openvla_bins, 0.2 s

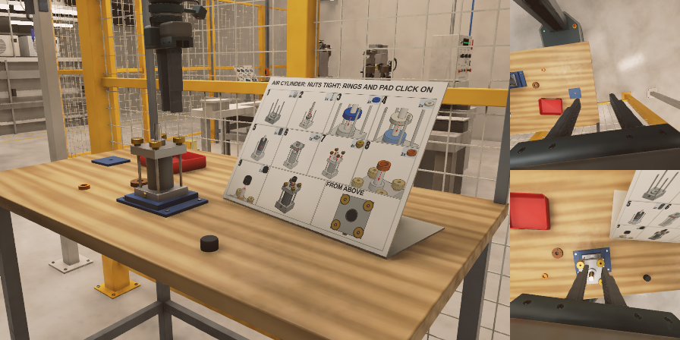R -177 -136 919, 1 97 24, 60 19 -78, 31. L -641 -473 1269, 1 97 24, -79 -14 60, 70. Base. Camera 1140, -1 -97 -24

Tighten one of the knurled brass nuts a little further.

119 129 136 127 54 111 61 128 128 128 128 128 128 140 128 128 128
